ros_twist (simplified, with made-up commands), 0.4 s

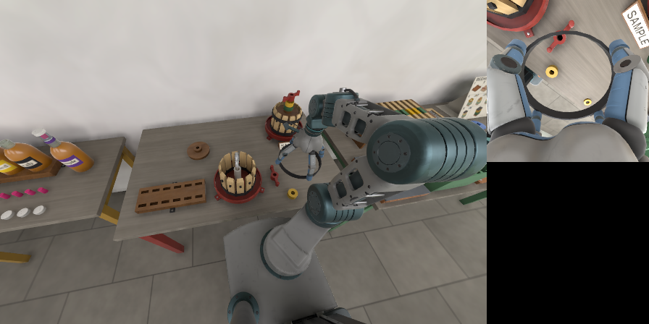R 377 -179 203, 0 0 -100, -3 -100 0, 160, tips 0 -98 154, 98 0 154, 0 98 154, -98 0 154. Base. Head -12 54. Camera 12 148 761, 58 -12 -81, -21 -98 0

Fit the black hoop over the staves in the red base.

twist: {linear: {x: 0.044, y: 0.216, z: 0.151}, angular: {x: 0.00, y: 0.00, z: 0.00}}
gripper: {position: 0.160}
thumb: {thumb_x: 0.000, thumb_y: 0.000, thumb_z: 0.000}
index: {index_x: 0.000, index_y: 0.000, index_z: 0.000}
middle: {middle_x: 0.000, middle_y: 0.000, middle_z: 0.000}
ring: {ring_x: 0.000, ring_y: 0.000, ring_z: 0.000}
cmd_vel: {linear: {x: 0.000, y: 0.000}, angular: {z: 0.000}}
head: {pan: 0.00, tilt: 0.00}
